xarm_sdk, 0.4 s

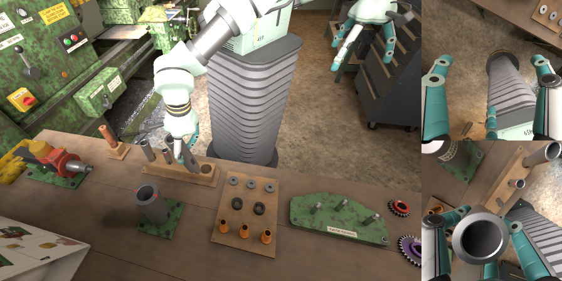R 280 -541 194, -9 -4 -100, -68 73 3, 23, tips 0 -49 146, 4 1 147, -5 2 147. L 450 -61 358, 0 0 -100, 0 -100 0, 142, tips 0 82 147, 71 -41 147, -71 -41 147. Base. Camera 647 -686 641, -56 36 -75, 61 78 -8
right.set_servo_cartesian([279.7, -541.4, 194.3, 178.1, -5.3, -137.0])
right.set_gripper_position(138)
right.move_thumb(0.0, -49.0, 146.2)
right.move_index(4.4, 1.0, 147.4)
right.move_middle(-4.9, 1.6, 147.1)
left.set_servo_cartesian([449.7, -60.6, 358.4, -179.8, 0.1, 0.0])
left.set_gripper_position(850)
left.move_thumb(0.0, 82.0, 146.6)
left.move_index(71.1, -41.1, 146.5)
left.move_middle(-71.1, -41.0, 146.5)
base.move(0.0, 0.0, 0.0)

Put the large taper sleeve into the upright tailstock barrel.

right.set_servo_cartesian([285.0, -476.5, 174.7, 179.3, -16.4, -137.2])
right.set_gripper_position(270)
right.move_thumb(0.0, -13.3, 135.5)
right.move_index(-34.3, -20.1, 106.1)
right.move_middle(33.7, -19.0, 106.8)
left.set_servo_cartesian([449.6, -59.2, 358.5, -179.9, 0.1, 0.0])
